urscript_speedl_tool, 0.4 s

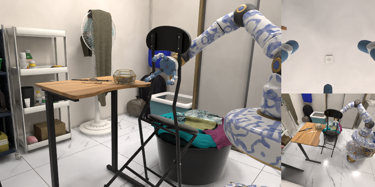R 71 103 888, -58 28 -77, 60 -49 -63, 111, tips 0 -63 147, 55 31 147, -55 32 146. Base. Camera 875, 0 21 98, 100 -2 0

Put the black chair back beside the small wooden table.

speedl(in_tool([-0.011, 0.007, 0.222, -0.06, -0.08, 0.00]), a=5)
rq_move(55)
set_thumb([0.000, 0.000, 0.000])
set_index([0.000, 0.000, 0.000])
set_middle([0.000, 0.000, 0.000])
set_base([0.000, 0.000, 0.000])
